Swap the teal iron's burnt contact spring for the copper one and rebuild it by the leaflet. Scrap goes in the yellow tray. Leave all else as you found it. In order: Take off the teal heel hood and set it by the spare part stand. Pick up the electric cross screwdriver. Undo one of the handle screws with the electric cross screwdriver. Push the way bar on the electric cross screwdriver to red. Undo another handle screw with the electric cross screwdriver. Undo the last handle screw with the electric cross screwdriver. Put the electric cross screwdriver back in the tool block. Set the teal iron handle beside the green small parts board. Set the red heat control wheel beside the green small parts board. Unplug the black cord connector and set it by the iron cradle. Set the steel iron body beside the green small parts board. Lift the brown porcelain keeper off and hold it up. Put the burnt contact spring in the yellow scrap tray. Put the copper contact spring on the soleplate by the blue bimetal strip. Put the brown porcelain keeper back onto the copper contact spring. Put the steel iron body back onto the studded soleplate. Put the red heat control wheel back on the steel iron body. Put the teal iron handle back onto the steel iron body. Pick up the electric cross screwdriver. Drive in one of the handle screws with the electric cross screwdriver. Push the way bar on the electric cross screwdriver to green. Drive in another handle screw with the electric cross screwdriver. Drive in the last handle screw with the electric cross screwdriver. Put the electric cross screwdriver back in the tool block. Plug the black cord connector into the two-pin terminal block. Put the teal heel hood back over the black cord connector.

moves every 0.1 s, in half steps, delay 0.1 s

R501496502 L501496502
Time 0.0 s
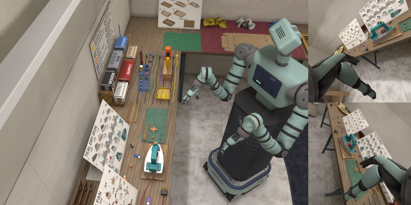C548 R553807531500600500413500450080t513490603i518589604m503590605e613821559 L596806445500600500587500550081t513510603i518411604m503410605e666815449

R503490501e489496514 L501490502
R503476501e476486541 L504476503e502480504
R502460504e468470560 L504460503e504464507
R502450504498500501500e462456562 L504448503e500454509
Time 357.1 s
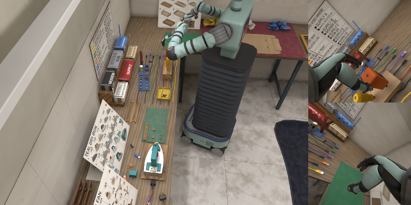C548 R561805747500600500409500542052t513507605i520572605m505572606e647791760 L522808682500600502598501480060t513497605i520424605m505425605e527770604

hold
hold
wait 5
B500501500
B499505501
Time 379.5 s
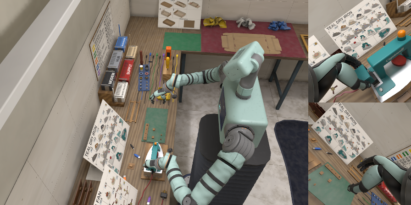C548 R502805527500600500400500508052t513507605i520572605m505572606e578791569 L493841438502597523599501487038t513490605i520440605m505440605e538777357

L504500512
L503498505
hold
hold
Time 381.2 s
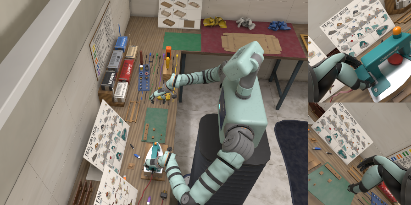C548 R502805527500600500400500508052t513507605i520572605m505572606e578791569 L492845440505598521599498488038t513490605i520440605m505440605e536778360

L502512499
L502514499
L502512499
L502508499
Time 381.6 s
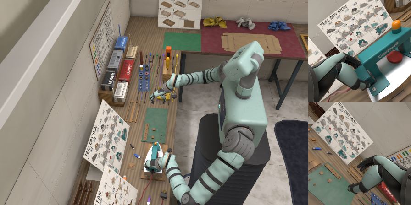C548 R502805527500600500400500508052t513507605i520572605m505572606e578791569 L492848440505598521599498488038t513490605i520440605m505440605e537780362

L502506499
L502504499
L502504499
L502504499
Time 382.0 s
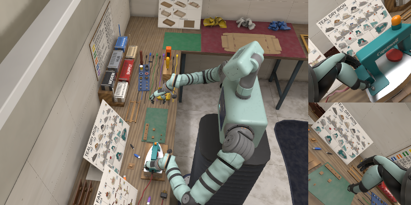C548 R502805527500600500400500508052t513507605i520572605m505572606e578791569 L492850440505598521599498488038t513490605i520440605m505440605e538781362

L502504499
L502506499
hold
hold
hold
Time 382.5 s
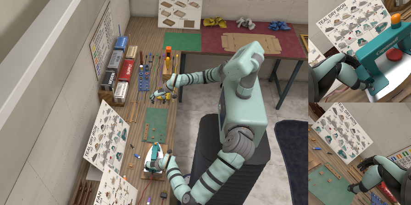C548 R502805527500600500400500508052t513507605i520572605m505572606e578791569 L492851440504598521599498488038t513490605i520440605m505440605e538781362

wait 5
L504502498t501488499i499506499m500506499
L504500498t500499500i500501500m500501500
Lt500501500i500499500m500499500
L504498498t500501500i500498500m500498500
Lt500501500i500498500m500498500
L502494499t500502500i500498500m500498500
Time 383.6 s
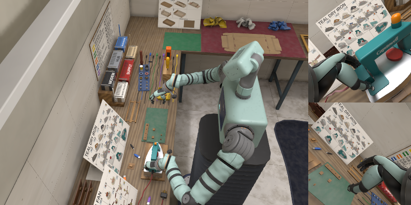C548 R502805527500600500400500508052t513507605i520572605m505572606e578791569 L492851440505598521599498488042t513493605i520438605m505438605e538781362

L501488497t500506500i500490500m500489500
L502478495t500507500i500487500m500487500
L500462491t500504500i500490500e492476484
L499448485498502501500t500500499e488464477
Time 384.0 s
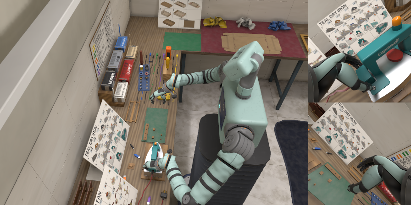C548 R502805527500600500400500508052t513507605i520572605m505572606e578791569 L493847439505598521599498488059t513498605i520427606m505427606e537779360

L496446466495512503500
L494450449493524504500t500499500
L494458440491528505500
L493464438489530506500
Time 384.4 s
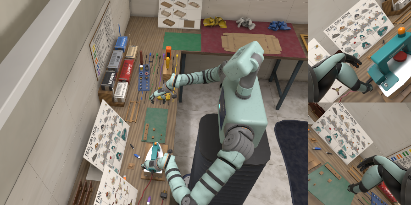C548 R502805527500600500400500508052t513507605i520572605m505572606e578791569 L491836431504599516597500476061t513497604i520425606m505424606e536766350

L491464439489530506500
L491466439488530504500
L492466441488530504500
L493466443489528506500
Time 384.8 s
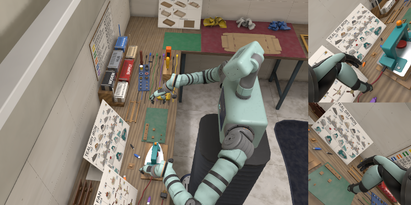C548 R502805527500600500400500508052t513507605i520572605m505572606e578791569 L489830418503600508590501457060t513497605i520425606m505424606e538754344

L495472451491524505500
L497478463494518501500
L499486480496510500500
hold
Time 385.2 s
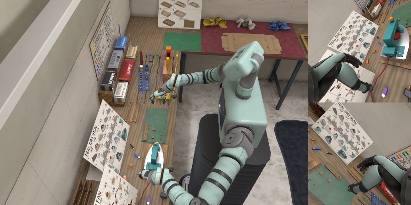C548 R502805527500600500400500508052t513507605i520572605m505572606e578791569 L487824407500600500580500440060t513497605i520425606m505424606e540741340

hold
hold
hold
hold
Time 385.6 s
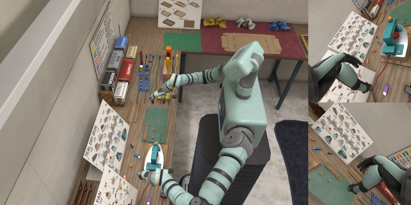C548 R502805527500600500400500508052t513507605i520572605m505572606e578791569 L487824406500600500580500440060t513497605i520425606m505424606e540741340

L503498501
hold
L503498501
hold
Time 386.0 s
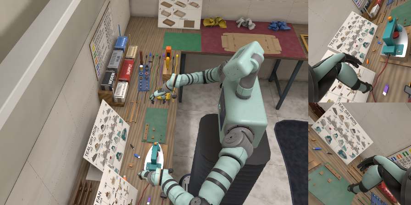C548 R502805527500600500400500508052t513507605i520572605m505572606e578791569 L487824406500600500580500440060t513497605i520425606m505424606e540742340

hold
hold
hold
hold
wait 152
done
